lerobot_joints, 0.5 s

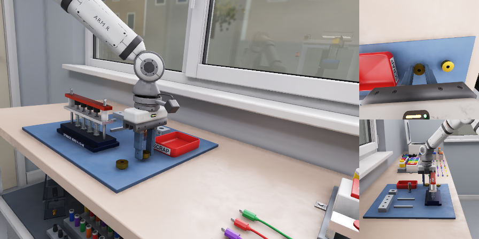R joints 46 42 86 0 52 -136, 486 -440 30, 1 0 -100, -100 1 -1, 28. Torso joints 429. Base. Camera 68 -847 284, 78 57 -26, 61 -79 10
{"j1.pos": 46.1, "j2.pos": 41.8, "j3.pos": 86.1, "j4.pos": 0.5, "j5.pos": 51.7, "j6.pos": -136.1, "grip.pos": 26, "t1.pos": 428.8, "forward.pos": 0.0, "left.pos": 0.0, "turn_left.pos": 0.0}

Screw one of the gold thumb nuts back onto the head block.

{"j1.pos": 42.8, "j2.pos": 26.8, "j3.pos": 95.2, "j4.pos": 0.2, "j5.pos": 57.3, "j6.pos": -152.1, "grip.pos": 1, "t1.pos": 428.9, "forward.pos": 0.2, "left.pos": 0.0, "turn_left.pos": 0.0}
